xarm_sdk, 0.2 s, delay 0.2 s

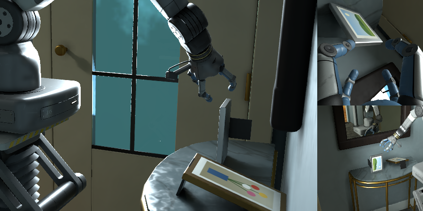R 467 221 965, 19 70 -69, 20 65 73, 71, tips 0 -42 123, 42 0 123, 0 42 123, -42 0 123. Camera 631 -856 1154, -27 94 -23, 96 29 4
arm.set_servo_cartesian([467.0, 220.6, 964.6, 133.3, -1.1, 163.9])
arm.set_gripper_position(480)
arm.move_thumb(0.0, -42.2, 123.0)
arm.move_index(42.4, 0.0, 123.2)
arm.move_middle(0.0, 42.4, 123.2)
arm.move_ring(-42.4, 0.0, 123.2)

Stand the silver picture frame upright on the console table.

arm.set_servo_cartesian([478.9, 214.1, 940.9, 129.0, -16.0, 156.0])
arm.set_gripper_position(483)
arm.move_thumb(0.0, -42.6, 122.5)
arm.move_index(42.3, 0.0, 123.0)
arm.move_middle(0.0, 42.3, 123.0)
arm.move_ring(-42.3, 0.0, 123.0)
